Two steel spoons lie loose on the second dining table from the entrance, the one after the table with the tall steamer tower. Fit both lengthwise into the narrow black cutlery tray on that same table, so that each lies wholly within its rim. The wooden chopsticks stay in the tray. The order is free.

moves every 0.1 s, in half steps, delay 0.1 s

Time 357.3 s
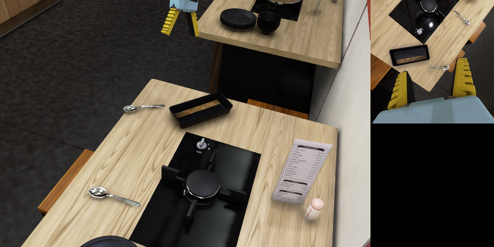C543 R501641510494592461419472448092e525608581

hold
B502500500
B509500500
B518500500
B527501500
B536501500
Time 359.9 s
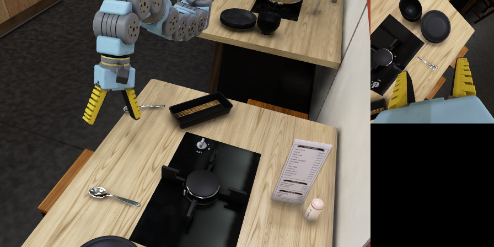C543 R461641403494592461419472448092e485608474

hold
hold
hold
hold
hold
R500508500e500508500
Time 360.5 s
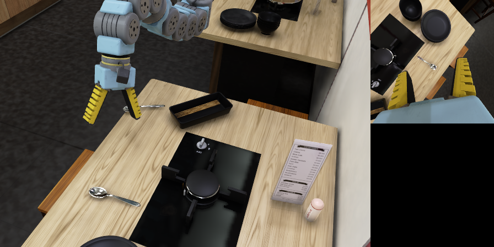C543 R461641403494592461419472448092e485608474

R500520500e500520500
R500532500e500532500
R500542500e500542500
R500552500e500550503
R500554500e500550503
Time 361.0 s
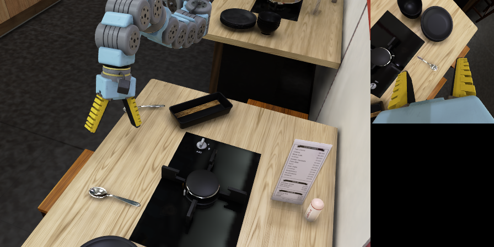C543 R461651403494592461419472448092e485617474

R500548500e500546503
R500544500e499544502
R502538501e500538500
R499532502e500534500
R500536500e500538500
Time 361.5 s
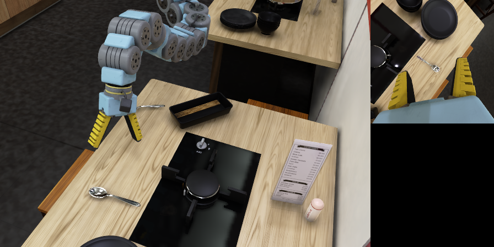C543 R461662403494592461419472448092e485627475

R500540500e500540500
R500540500e500540500
R500540500e500540500
R500536500e500538500
R500524500e500528497
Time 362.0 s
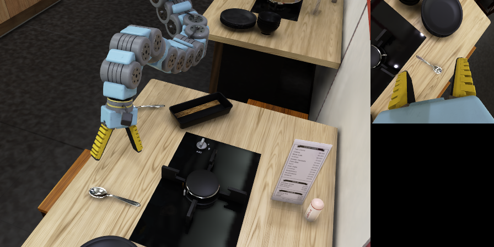C543 R461674403494592461419472448092e485640475

hold
hold
hold
hold
hold
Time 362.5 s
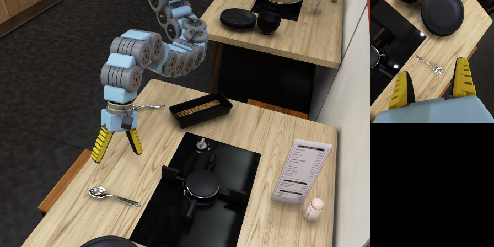C543 R461675403494592461419472448092e485641474

R496516495502488494486
R488534489503476485471
R478556482504468478500
R476570475503460472460
R478568482499462474460
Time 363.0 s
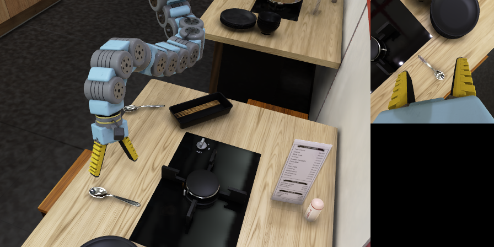C543 R458687399516593466431486429085e473640470

R480558493496468478463
R484556501498472479500
R483554500497472480484
R485554511495470479500
R489560532496466475500e422536503
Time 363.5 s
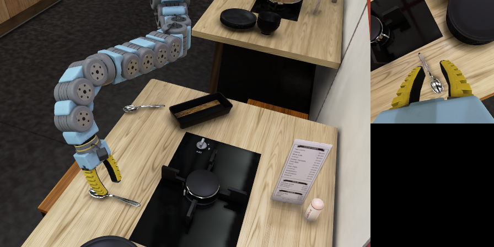C543 R454701398540587472450496414035e457641466

R492558539496468478500
R493548527496476482500
R499530512497486488500
R499512504
hold
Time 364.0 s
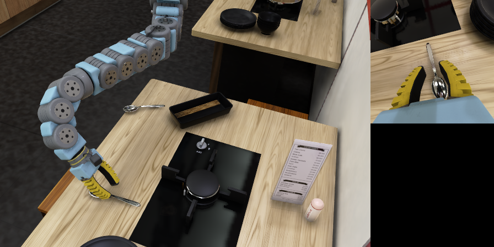C543 R453714404558579481469500405035e441650467

hold
hold
R505520496501498498500
R507538493501496498493
R505536496500498500500
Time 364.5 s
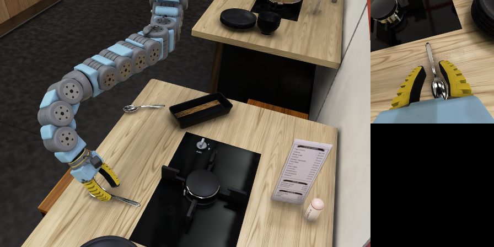C543 R453718403559579482470500404033e438654466

R506524499500500500489
R507516500
R500510500
hold
hold
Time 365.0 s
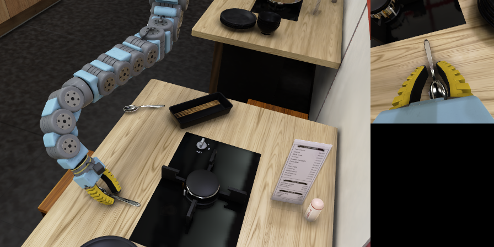C543 R454721403559579482471500404023e438656466

R500502500500500500484
hold
hold
hold
R500500500
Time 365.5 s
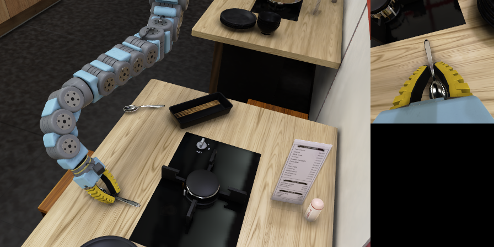C543 R454721403559579482471500404011e438656466

R500490500
R499474502
R500450500e504442498
R503432500e507426497
R500422497
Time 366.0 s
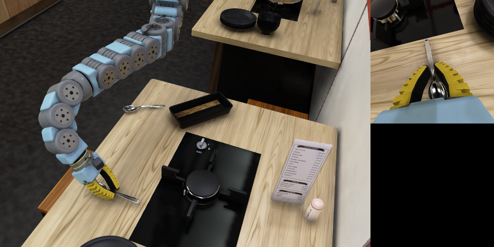C543 R454714404559579482470500405011e439650465

R500434497500500500500
R499460502
hold
hold
hold
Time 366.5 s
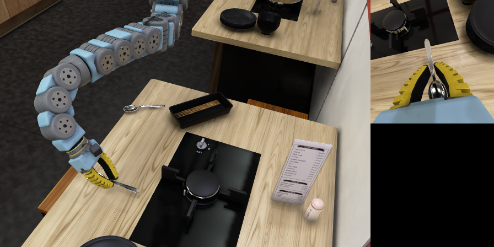C543 R454703404559579481470500405011e439638466

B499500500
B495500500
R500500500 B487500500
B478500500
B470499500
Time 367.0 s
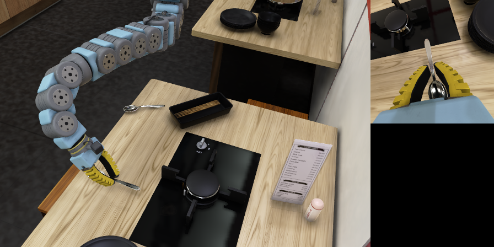C543 R456702408559579481470500405011e441638471

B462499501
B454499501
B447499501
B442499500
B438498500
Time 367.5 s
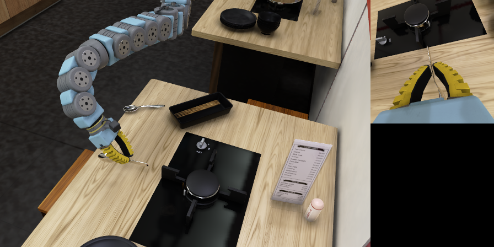C543 R464703429559579482470500404007e448638489

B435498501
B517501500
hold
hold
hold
